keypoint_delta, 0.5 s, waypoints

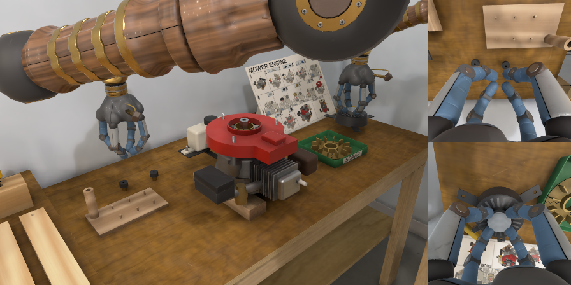R 522 535 1319, 0 100 0, -100 0 -8, 41, tips 0 -31 177, 30 0 177, 0 30 177, -31 0 177. L -281 493 945, 0 100 -1, -14 -1 -99, 19, tips 0 22 175, 18 0 173, 0 -17 173, -19 0 173. Base. Camera 1373, -2 45 89, 100 4 0

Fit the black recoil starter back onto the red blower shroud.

R500499500486500499515500501t500523486i468499480m500467480r533500480 L473541501498500482502500522t500508505i511500506m500487506r490500506 B500500500
